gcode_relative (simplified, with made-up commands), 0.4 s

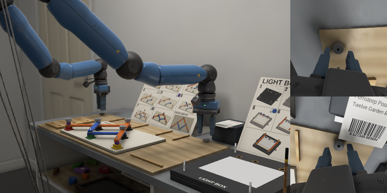R 626 -387 887, 0 0 -100, 39 -92 0, 37. L 608 312 886, 0 0 -100, -24 -97 0, 37. Base. Camera -429 -1256 1248, 64 75 -16, 76 -65 -1

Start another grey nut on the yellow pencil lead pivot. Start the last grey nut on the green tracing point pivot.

T1 G91 G1 X0.3 Y-0.1 Z-4.4
T2 G91 G1 X1.2 Y0.1 Z-4.3
